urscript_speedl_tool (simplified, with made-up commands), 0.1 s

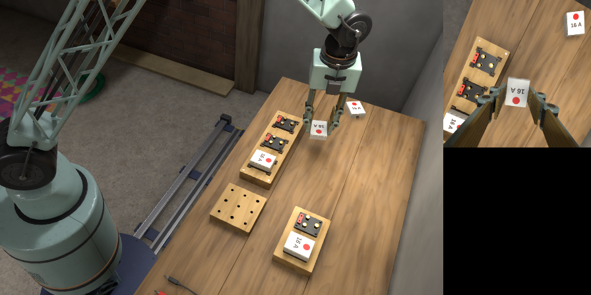R 298 775 769, 2 100 0, 98 -2 -17, 49. Base. Camera 886, 0 75 66, 100 0 0

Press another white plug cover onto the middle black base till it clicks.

speedl(in_tool([-0.006, -0.146, -0.020, 0.01, 0.03, -1.45]), a=5)
rq_move(199)
set_base([0.000, 0.000, 0.00])
